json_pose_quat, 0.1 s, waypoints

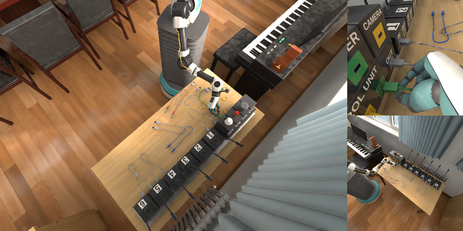R 521 -569 46, 64 -29 -71, -42 -91 0, 0, tips 15 37 124, 16 60 125, 6 44 69, -10 41 61, -21 40 55. Base. Camera 423 -1104 1199, -15 31 -94, 90 44 0
{"arm": {"position": [0.521, -0.569, 0.046], "rotation": [0.080, 0.905, -0.197, 0.370], "gripper": 0.000, "thumb": [0.015, 0.037, 0.124], "index": [0.016, 0.060, 0.125], "middle": [0.006, 0.044, 0.069], "ring": [-0.010, 0.041, 0.061], "little": [-0.021, 0.040, 0.055]}, "base": [0.000, 0.000, 0.000]}

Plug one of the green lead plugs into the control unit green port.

{"arm": {"position": [0.523, -0.570, 0.047], "rotation": [0.083, 0.905, -0.201, 0.367], "thumb": [0.014, 0.038, 0.123], "index": [0.016, 0.059, 0.124], "ring": [-0.010, 0.042, 0.061]}, "base": [0.000, 0.001, 0.000]}
